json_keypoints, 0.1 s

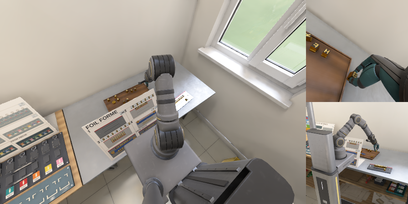R 532 -187 72, -4 3 -100, 93 -37 -5, 6, tips 12 26 104, 13 51 106, 5 37 58. Base. Head -34 58. Camera -3 119 766, 44 -30 -84, -57 -82 0
{"arm": {"points": [537.7, -190.4, 192.0, 520.5, -182.5, 72.9, 544.3, -192.1, 71.5], "thumb": [12.3, 25.8, 104.4], "index": [13.3, 51.1, 105.8], "middle": [5.2, 37.1, 57.9]}, "base": [0.0, 0.0, 0.000], "head": [-0.602, 1.005]}

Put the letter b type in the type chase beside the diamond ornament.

{"arm": {"points": [509.7, -214.8, 198.4, 497.7, -201.2, 79.4, 510.8, -216.3, 78.0], "thumb": [12.8, 32.9, 102.7], "index": [14.2, 44.1, 103.9], "middle": [5.2, 37.0, 57.3]}}
